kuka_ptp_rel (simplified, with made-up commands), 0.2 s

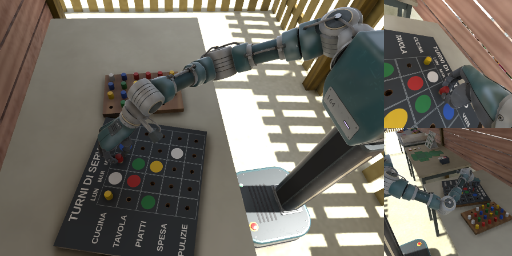R joints 54 23 -48 79 38 -68 21, 684 -50 59, 4 2 -100, 95 32 4, 12, tips 15 32 124, 24 60 125, 6 58 125, -10 43 56, -22 41 51. Torso joints 657. Base. Camera 574 315 715, -16 -55 -82, -98 18 7

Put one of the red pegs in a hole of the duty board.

PTP_REL {A1 -0.30, A2 0.09, A3 -0.36, A4 -0.23, A5 -0.10, A6 0.69, A7 0.11}
GRIP(0.0)
